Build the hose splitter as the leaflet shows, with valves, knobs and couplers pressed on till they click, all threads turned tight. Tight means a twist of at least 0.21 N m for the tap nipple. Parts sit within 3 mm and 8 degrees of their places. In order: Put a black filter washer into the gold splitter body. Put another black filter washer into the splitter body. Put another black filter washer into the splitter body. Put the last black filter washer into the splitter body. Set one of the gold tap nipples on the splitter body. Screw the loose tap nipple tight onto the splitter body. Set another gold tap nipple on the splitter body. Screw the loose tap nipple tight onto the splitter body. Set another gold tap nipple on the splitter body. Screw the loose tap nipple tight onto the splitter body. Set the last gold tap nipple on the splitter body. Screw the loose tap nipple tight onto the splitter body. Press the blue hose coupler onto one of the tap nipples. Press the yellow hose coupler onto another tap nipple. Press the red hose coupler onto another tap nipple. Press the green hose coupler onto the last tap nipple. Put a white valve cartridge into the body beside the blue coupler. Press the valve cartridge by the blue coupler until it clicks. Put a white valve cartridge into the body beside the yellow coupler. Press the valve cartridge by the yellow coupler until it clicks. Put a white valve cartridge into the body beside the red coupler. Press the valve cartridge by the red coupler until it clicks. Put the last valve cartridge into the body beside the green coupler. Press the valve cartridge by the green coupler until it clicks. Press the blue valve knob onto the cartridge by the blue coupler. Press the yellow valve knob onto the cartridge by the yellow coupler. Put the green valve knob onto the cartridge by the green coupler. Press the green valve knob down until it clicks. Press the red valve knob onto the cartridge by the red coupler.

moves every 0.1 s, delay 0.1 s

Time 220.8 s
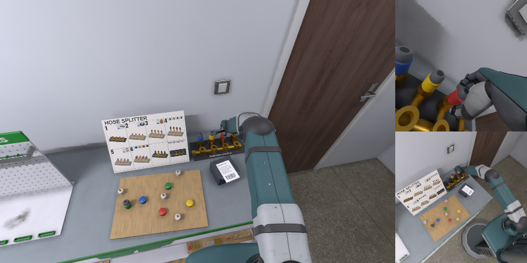C547 R540711443500600509500491600040t515520624i524575625m507574625e544603344

R500500500
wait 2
R500487500t500498500i500502500m500502500
R499472499
R494458496500499500500t500499500
R488456490500498500500
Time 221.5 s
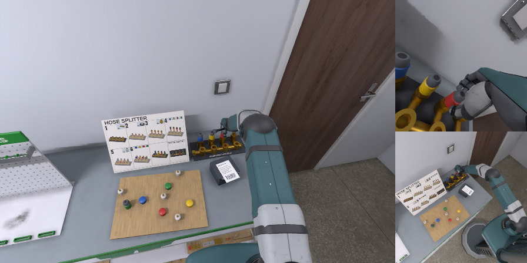C547 R540706443500600509500491600040t515519624i524574625m506575625e544598342

R475469480500496500500
R464487470499494500500
R458501466499493500500
R457505465499492500500
R457507465499492500500
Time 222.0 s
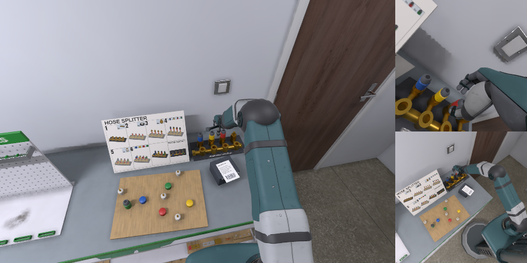C547 R526694432499600509492491599041t515519624i524575625m506575625e538582336

R456508465500492500500
R456508465500492500500
R456508465499491500500
R456507465499491500500
R456507464500491500500
